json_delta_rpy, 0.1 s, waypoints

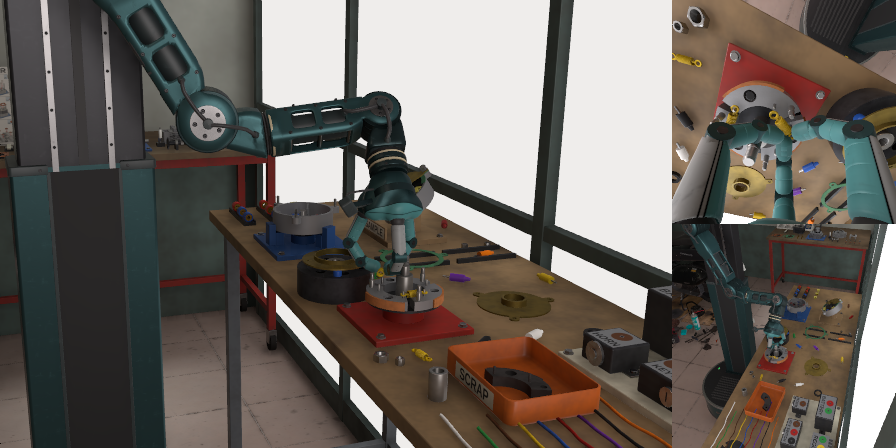R 242 405 73, 0 -1 -100, -99 15 0, 5, tips 0 -9 137, 16 9 136, -4 2 137. Base. Camera 1342 -159 480, -89 38 -26, 39 92 2

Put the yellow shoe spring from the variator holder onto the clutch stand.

{"arm": {"position": {"x": 0.5, "y": -0.1, "z": -1.1}, "rotation": {"roll": 3.7, "pitch": 3.1, "yaw": -0.7}, "grip": 0.00, "thumb": {"thumb_x": 0.0, "thumb_y": 3.8, "thumb_z": -2.0}, "index": {"index_x": -4.3, "index_y": -2.4, "index_z": -2.6}, "middle": {"middle_x": 6.0, "middle_y": -3.5, "middle_z": -4.5}}, "base": {"forward": -0.1, "left": 0.0, "turn_left": 0.0}}
